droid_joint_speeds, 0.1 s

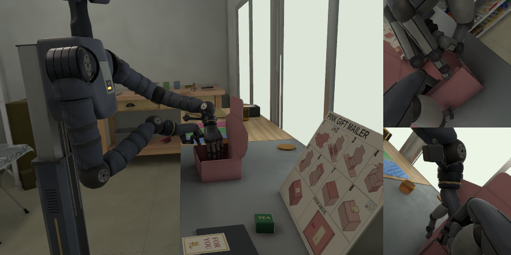R joints 2 0 -53 110 -35 -52 35, 435 116 90, 49 18 -85, 77 37 52, 0, tips 21 45 80, 17 50 125, 6 44 74, -10 40 66, -22 39 60. L joints 46 43 -67 90 90 -55 -59, 489 127 24, 6 -3 -100, -1 100 -3, 5, tips 15 -38 123, 20 -58 124, 4 -58 124, -12 -58 122, -27 -57 109. Torso joints 739. Base. Camera 380 -1100 442, 3 97 -22, 100 -4 -6

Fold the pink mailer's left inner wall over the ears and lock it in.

[-0.02, 0.00, -0.01, -0.01, -0.03, 0.01, 0.01, 1.00, 0.000, 0.000, 0.000, 0.000, 0.000, 0.000, 0.000, 0.000, 0.000, 0.000, 0.000, 0.000, 0.000, 0.000, 0.000, 0.03, -0.02, -0.05, 0.01, -0.11, -0.02, 0.12, 1.00, 0.000, 0.000, 0.000, 0.000, 0.000, 0.000, 0.000, 0.000, 0.000, 0.000, 0.000, 0.000, 0.000, 0.000, 0.000, -0.001, 0.000, 0.000, 0.00]
